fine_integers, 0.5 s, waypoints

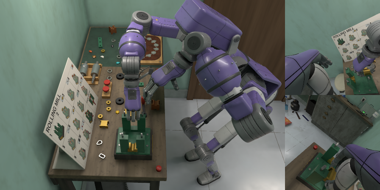R 523 55 181, -2 -9 -100, 32 94 -9, 28, tips 16 26 124, 21 69 125, 4 69 125, -12 68 122. L 459 158 400, 0 0 -100, -100 0 0, 96, tips 15 12 123, 21 -106 124, 4 -106 125, -13 -107 122. Base. Camera 739 738 1095, -23 -63 -74, -94 35 -1
52334,5480,18074,-5054,-30910,1449,2800,1591,2607,12381,2083,6917,12496,413,6897,12471,-1239,6776,12153,45884,15844,40024,22214,-22195,-2,9600,1504,1202,12307,2108,-10566,12423,399,-10620,12530,-1253,-10691,12154,0,0,0

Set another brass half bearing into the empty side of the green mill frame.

52276,5513,17516,-5038,-30918,1455,1298,1492,4806,11682,1997,5437,12099,387,6276,12336,-1210,6413,12055,45862,15846,40036,22215,-22205,-2,9600,1504,1202,12307,2108,-10566,12423,398,-10620,12530,-1253,-10691,12154,1,-2,2
